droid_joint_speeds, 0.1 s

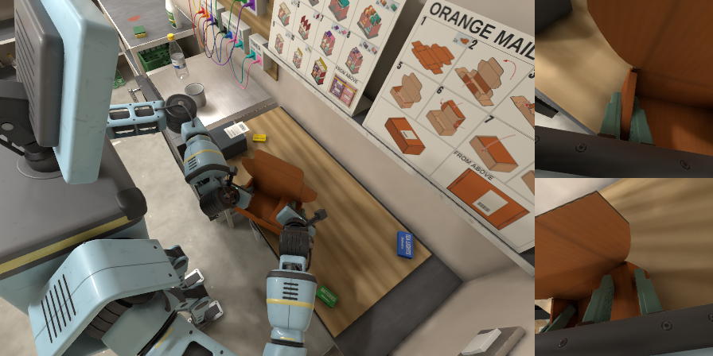R joints 48 62 -45 118 61 -39 39, 501 -223 964, 59 54 -59, 31 -83 -45, 28. L joints 96 -6 -109 99 40 -106 129, 433 -41 921, 68 27 -68, 36 -93 -1, 9. Torso joints 480. Base. Camera 194 -477 1713, 34 45 -83, 79 -61 -1

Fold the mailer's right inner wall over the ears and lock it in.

[0.05, -0.21, -0.18, 0.14, -0.94, -0.55, 0.03, 0.75, 0.00, 0.00, 0.00, 0.00, 0.00, 0.00, 0.00, 0.96, 0.000, 0.000, 0.000, 0.00]
